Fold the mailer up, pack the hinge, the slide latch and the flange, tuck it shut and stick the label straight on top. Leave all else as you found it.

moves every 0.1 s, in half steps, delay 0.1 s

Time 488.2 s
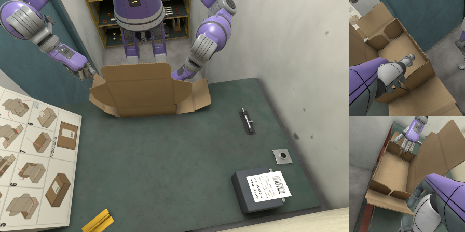C558 R407627377481598504594519471010t517529607i517565608m506544574r490540566e349596434 L508656383521598501597479509000t564404580i523419605m505415611r487422606e548610448

hold
Li501499502
R501502496
hold
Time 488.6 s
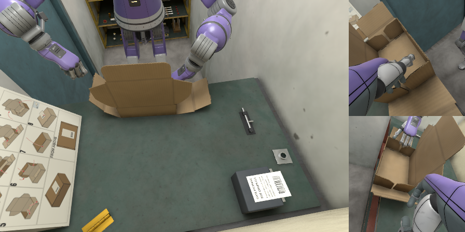C558 R405627378480598506593520470010t517529607i517565608m506544574r490540566e348596435 L508656383521598501597479509000t564404580i523420605m505415611r487422606e548610448

R499502496502500500500
hold
R501502494 Lm499501501
Li502497501
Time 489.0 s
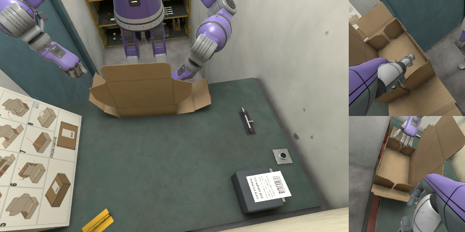C558 R404627378481598506593520470010t517529607i517565608m506544574r490540566e348596434 L508656383521598501597479509000t564404580i523420605m505415611r487422606e548610448

R501502496 Lr497490502
hold
hold
hold
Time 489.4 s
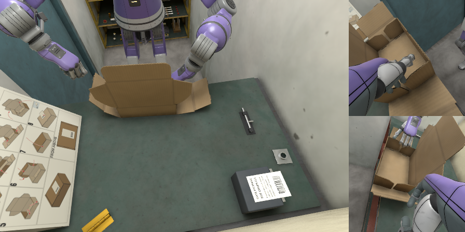C558 R404627378481598506593520470010t517529607i517565608m506544574r490540566e348596434 L508656383521598501597479509000t564404580i524420605m505415611r487422606e548610448

Rt501497505i499505507m500500505r500500502
Rt500485514i498518515m499505523r500499516 Li501498501m499502502
Rt502470517i500531516m497528544r498514542
Rt499469512i503534508m498551545r497544553 Li500498502
Rt499474503i505522501m498557526r497559539
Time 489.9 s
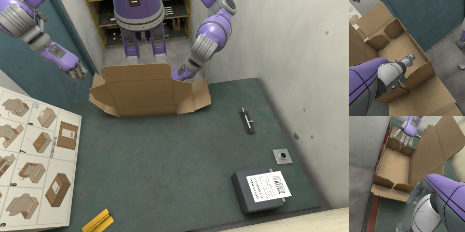C558 R404627378481598506593520470051t519508623i516591625m504557610r489543596e348596434 L508656383521598501597479509000t564404580i524420605m505415611r487422606e548610448

Rt497487499m501531507r499553514
Rt498493498m501517499r501524500
Rt498497499i501500500r501513498 Li501497501m498503502
Rm500506500
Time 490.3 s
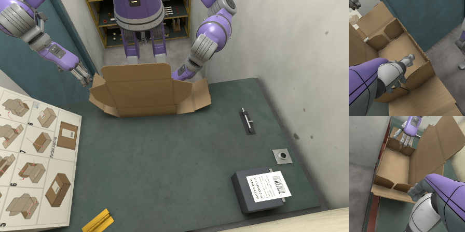C558 R404627378481598506593520470096t516489623i520606624m504603625r488602622e348596434 L508656383521598501597479509000t564404580i523420605m505415611r487422606e548610448

hold
Li501498501m499503502
R499504496t500507501i500494501m500498500r500498500
R491510496t500513501i500489501m500492500r500492500 Lr498489503
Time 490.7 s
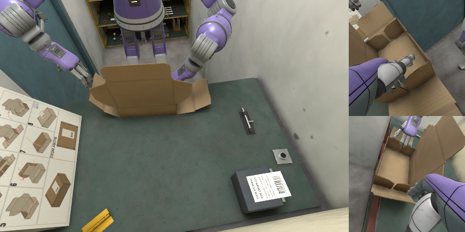C558 R404627378481598506593520470096t515489623i521604625m504606625r488607622e348596434 L508656383521598501597479509000t564404580i523419605m505415611r486422606e548610448

R483518495t500515501i500486501m500488500r500488500
R477524497t500507500i500494500m500488500r500489500
R477528497t500505500i500496500m500495500r500491500
R480530494i500497500m500495500r500496500 Li501499501
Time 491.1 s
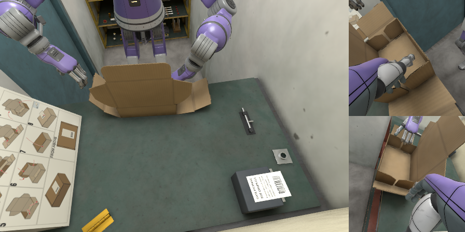C558 R400631378481598506593520470076t515502624i521592626m504593625r488593622e346596437 L508656383521598501597479509000t564404580i523419605m505416611r487422606e548610448

R485532495t500505500i500499500m500499500r500497500 Lm499503501
R491532496t500509500i500497500m500497500
R493534497t500499500i500499500m500498500
R497536496t500497500
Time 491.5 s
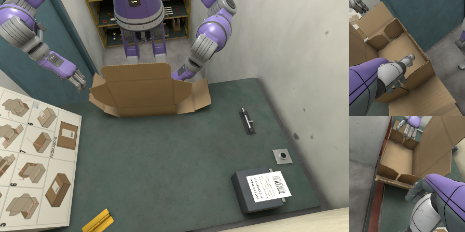C558 R398637378481598506593520470066t515509624i521589625m504591625r488590622e346598439 L508656383521598501597479509000t564404580i523420605m505416611r487422606e548610448

R501534496
R522524498498496490500
R543510499494494479500
R557504501492492473500
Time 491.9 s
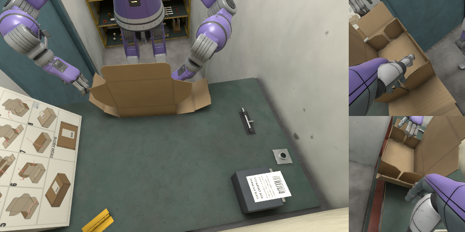C558 R402642378487599504595514472070t515505624i521589626m504590625r488590622e346601441 L508656383521598500597479509000t564404580i523420605m505416611r487422606e549610448

R557502501492492471500 Lr498489502
R555504499494492471500e506518507 Lm499502501
R553504499494490469500
R546508497493490467500
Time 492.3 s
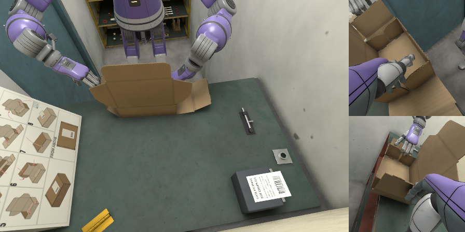C558 R414642378507600498597492478070t515504624i521589626m504590625r488590622e348605442 L508656383521598501597479509000t564404580i523420605m505416611r487421606e549610448

R540510496495488464500
R533514493495488464500m500499500
R529514494495488466500
R529518494495490466500
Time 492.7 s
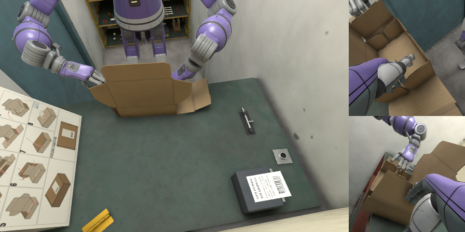C558 R422644377532595496594468487070t515504624i521589626m504589625r488590622e351612444 L508656383521598501597479509000t564404580i523420605m505416611r487421606e549610448

R530520496497490466500
R532524496497490464500m500501500 Lr497490502
R534526497497492464500 Li501498502
R540528498499494465500i500501500 Lm499501501
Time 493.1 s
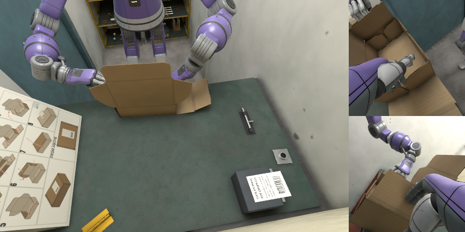C558 R429648377555583496583444494070t515504624i521588626m504589625r488590622e359620445 L508656383521598501597479509000t564404580i523420605m505416611r487421606e549610448

R544524497500494469500 Lr497491503
R553518497499492476500i501502500
R556512497498492482500 Li502497502
R542506497500494492500i501502500
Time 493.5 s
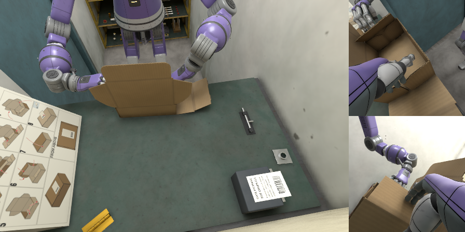C558 R440650377570571498571430499070t515504624i521589626m504589625r488590622e370626444 L508656383521598501597479509000t564404580i523420605m505416611r487421606e549610448

hold
hold
Li501497501r497492503
hold
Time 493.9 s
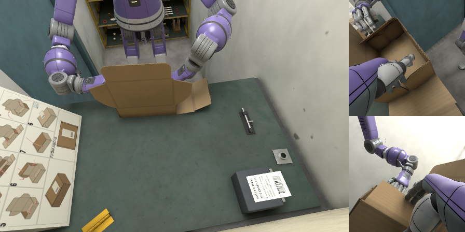C558 R442651377571571499571429499071t515504624i522590626m504590625r488590622e371626443 L508656383521598500597479509000t564404580i523420605m505416611r487421606e549610448

R501504496500500502500t500502500i499499499m500498500r499499500
R505508493501500514500t500505500i499498500m500499500r499497500 Li501497501m499502500
R508514490499500527500t500515500i499493500m500496500r500496500 Lr497493502
R511516492499500535500t500513500r500495500
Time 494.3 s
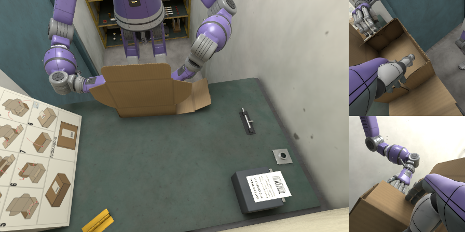C558 R442652376564577499577436499066t516508624i521588625m504590625r487588622e370625442 L508656383521598500597479509000t564404580i523419605m504416611r487421606e549610448

R511518494501500535500t500508500i500496500r500495500e484476481 Lm500501501
R511520496501500535500m500497500 Lr497493503
R511524496501500535500
R510524498501500533500t499506500i500496500m500495500r500498500 Li500498501
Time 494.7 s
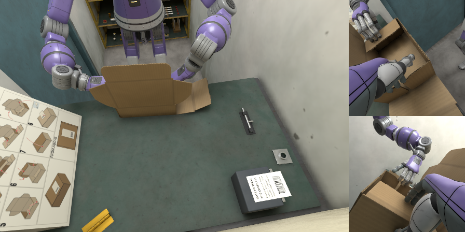C558 R443656376544590500590456499058t516513624i521584625m504586625r487583622e367620438 L508656383521598500597479509000t564404580i523419605m504417611r487421606e548610448

R505522497500500529500t500506500r500496500
R504522497501500524500t500506500i500497500m500496500 Li500499501m500500501
R502522498500500520500t501506500i500497500m500496500r500496500
R502520498500500518500t501506500i500496500m500496500r500497500
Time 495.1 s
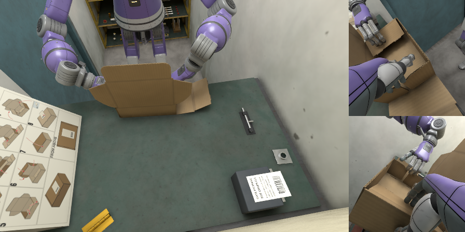C558 R442660376527596499596473499050t515517624i521581625m504582625r487579622e368618435 L508656383521598500597479509000t564404580i523419605m504417611r487421606e549610448

R499518496501500516500t501506499
R499516496501500516500t500506499i500496500m500497500 Lm500499501
R498514498501500516500i500496500m500497500r500498499 Li501499502r497494503
R498514498502500518500t500504500m500496500 Lm501499501
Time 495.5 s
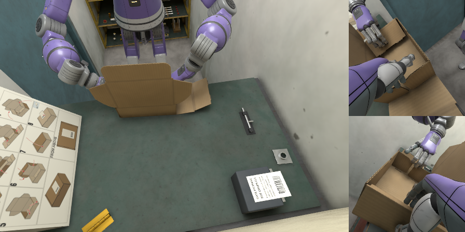C558 R441662376516599500599484499042t515521624i521577625m504579625r487577622e368617433 L508656383521598500597479509000t564404580i523419605m504417611r487421606e549610448

R497512496502500518500t500504500i500497500r500498500
R497510496501500514500i500496500m500497500
Rt500504500i500496500m500497500 Li501498501m500499501
Rm500496500r500499500
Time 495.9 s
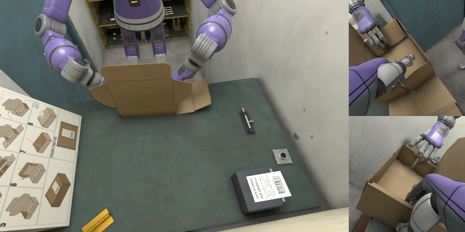C558 R441663376507600500600493499035t516525624i521574625m504575625r487575622e369615431 L508656383521598500597479509000t564404580i523420605m505416611r487421606e549610448

Rt500504500i500497500
Rt500505499i500495499m500496499r500499500 Lm499498501
Rt500507498i500495499m500495499r500499500
Rt500508498i500494499r500498500
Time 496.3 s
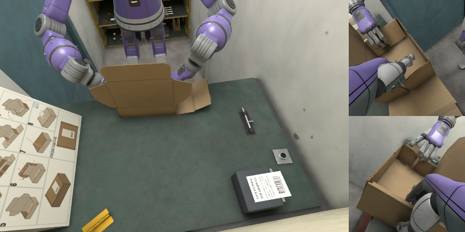C558 R441664376507600500600493499031t515527624i521572625m504573625r487574622e369615431 L508656383521598500597479509000t564404580i523420605m505416611r487421606e549610448

Rt500509498 Lr497495504
Rt501510498i500494499m500496499r500498500 Li502497501
R499502496500500502500t501511497m500496499r500498500
R497502496t501512497i500494499m500495499
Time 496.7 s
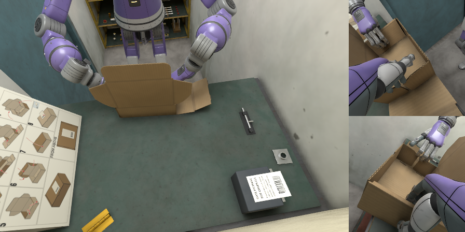C558 R440664376506600500600494499026t515529623i521569625m504571625r487572622e369615431 L508656383521598500597479509000t564404580i524419605m505416611r487421606e548610448

R497504496501500504500t501513497i500493499r500498500 Li501498501
R497504496t501513497i500493498m500495499r500498500 Lr497495503
R497504496501500504500t501513496i500492498m500495499r500497499
Rt501514496i500491498m500494499
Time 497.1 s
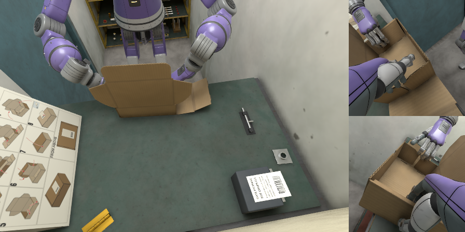C558 R439664376504600500600496499021t516532623i521568625m504569625r487570621e369615431 L508656383521598500597479509000t564404580i524419605m505416611r487421606e549610448

R500504498500500500500t501515496i500490498m500493499r500497499
R495502497500500490500t501516495i500489497m500493498r500498500 Lr498496503
R491502498500500478500t501518494i499488497m501492498 Li500498501
R489502498500500469500t502519493i499488497m501492498 L504520499m499498500
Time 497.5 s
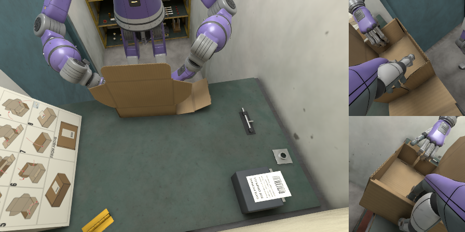C558 R439664376511599500599489499019t516534623i521567625m504568625r487569621e368616433 L508656383521598500597479509000t564404580i523419605m505416611r487421606e549610448

R489500496500500469500t502519493i499486496m501491497r500497499
R489500496501500467500t502519493i500485495m500489496r501496499 Li500499501
R489500496500502469500t502519493i500483495m500488496 Lr498496502
R493500495500502480500
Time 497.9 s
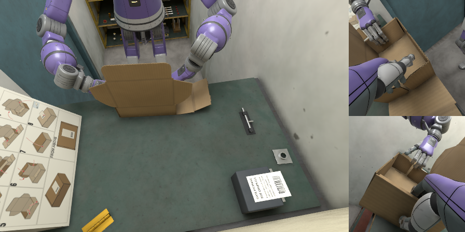C558 R438664376532595500595468499014t516538622i521566625m504567626r488569622e367620437 L508656383521598500597479509000t564404580i523419605m504415611r487422606e549610448

Rt502518493i499483494m500488495r500495499 Lm500499501
R501502496502500508500t502518492i499483494m500489495r500495499 Li501498501
R504506497500500522500t502519492m501489495r500495499 Lm501499501
R508506498500500531500t502520491m501490496r500495499
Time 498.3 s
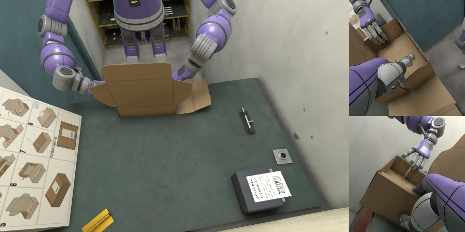C558 R437664376528596500596472499008t516540621i521561624m504563624r488565621e367619437 L508656383522598500597478509000t564404580i523420605m504416611r487422606e548610448

R508508498501500533500t502522491i499485495 Lr498495503
R506510499501500533500t503524489m500491497
R506514499501500533500t503526488i500485494r500497499 Li502498501
R504514497500500522500t503528487i500484494m500490497
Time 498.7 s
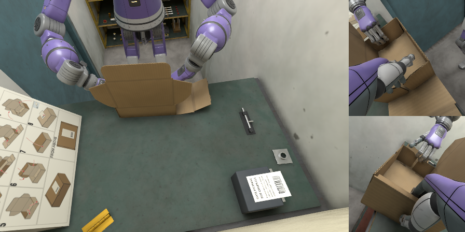C558 R438664376506600500600494499007t516539622i520560624m504561624r488563620e368615432 L508656383522598500597478509000t564404580i523420604m505415611r487422606e548610448

Rt503529486i500483494 Li502498502
Rt503530484r500498500 Lm499500500
Rt504529485i499482493m500490496 Lr498494503
Rt504530484i499482492m501489495r500497500 Li501497502
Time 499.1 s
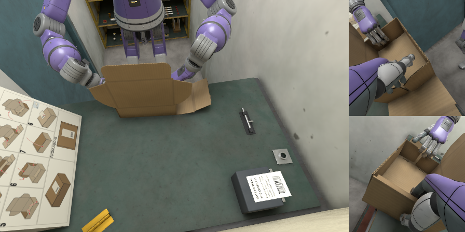C558 R438665376502600500600498499004t516541622i521559624m504560624r488562620e369615431 L508656383522598500597478509000t564404580i524421605m505416611r486422606e548610448

hold
Lr499494503
Rt503531483m500489495r501496499 Li500496502
L504514501
L515484503m500500501
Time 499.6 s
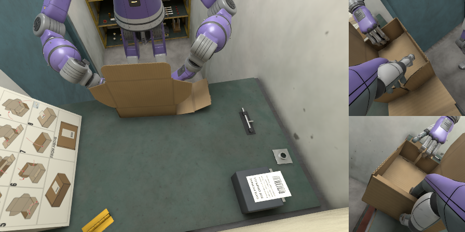C558 R438665375502600499600498499004t516540622i523558624m505560624r488561621e369615431 L508656383522598500597478509000t564404580i523420605m505416611r487422606e548610448

L528446507504496499500i501496502
L554426503499490506500i501499500m501501500r499499500
L578434500499482515500i500502499r501504498
L593450497498476519500i499503498m500500499r501505497
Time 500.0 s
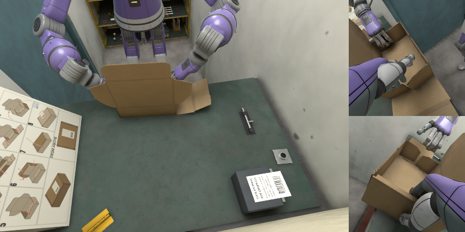C558 R438665375502600500600498499004t516540622i523558624m505560624r488561621e369615431 L516646384519598501597481514000t564404580i524417606m505416612r485417608e555605451

L597462496496474521500
L598492500494476522500
L599524506494478522500
L598548511494480522500
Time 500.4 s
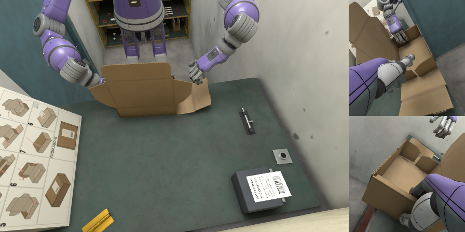C558 R438665375502600500600498499004t516540622i523558624m505560624r488561621e369615431 L534640383504600500595497531000t564404580i523419605m505416611r486421606e562602460

L590554510494484520500
Rt503530484m500488495r500495498 L558540506494490511500
hold
L504504499
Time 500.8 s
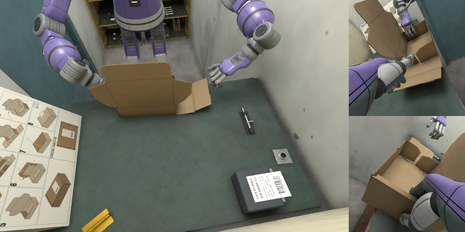C558 R438665375502600500600498499004t516540622i523558624m504559624r488561620e369615431 L549648385492600496591509540000t564404580i523419605m505416611r486422606e563604464

hold
hold
Lt506507504i500498505m500499501
Lt512533521i499489515m500496505r500497504
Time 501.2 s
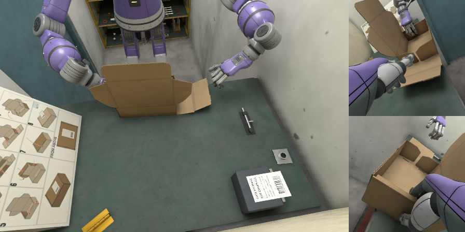C558 R438665375502600500600498499004t516540622i523558624m504559624r488561620e369615431 L549649385492600496591509540000t565405581i523419606m505416611r486422606e563604464

Ri497483493m501488494 Lt498564538i499481519m500491509r501488511
Lt463587540i499477512m499485512r501481514
Lt441578523i499482502m499486508r501477511
R500512500 Lt455547507i499497500m500491504r501487505
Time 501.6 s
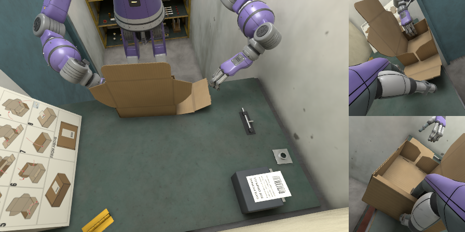C558 R438665375502600500600498499004t516540622i520558624m505559624r488561620e369615431 L549649385492600496591508540078t542490626i522392623m504400624r487401620e563604464

Lt476518499i499502501m500495502
Lt491508497m500496501r500497500
hold
Lt497503499
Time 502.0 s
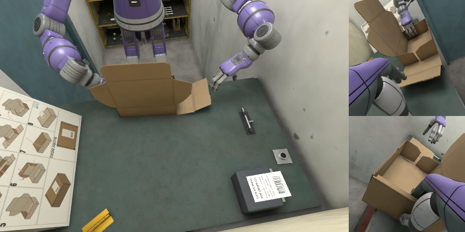C558 R438665376502600500600498499004t516540622i520558624m505559624r488561620e369615431 L549649385492600496591508540096t516511623i521395625m504394625r488394621e563604464

Lt499495501i500503501m500502500r500503500
Rt503530485i500484493m500487493 L506512499t500489502i500508501m500508500r500509500
L514522499t500486501i500512501m500512500r500512500
L516530499t500489500m500512500r500512500
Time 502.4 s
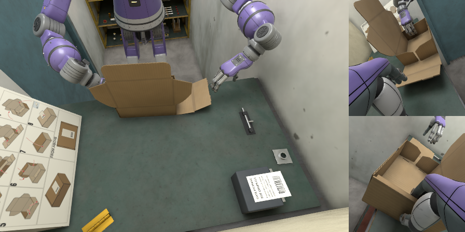C558 R438665375502600500600498499004t516540622i520558624m505559624r488561620e369615431 L550651385492600496591509540084t515501625i521404627m504401625r488402621e562604464

L514532499t500498499m500505500r500505500
L506534499t500498500i500499499m500505500r500505500
L500534498t500499500i500502499
L496534499t500496500i500499500m500501500
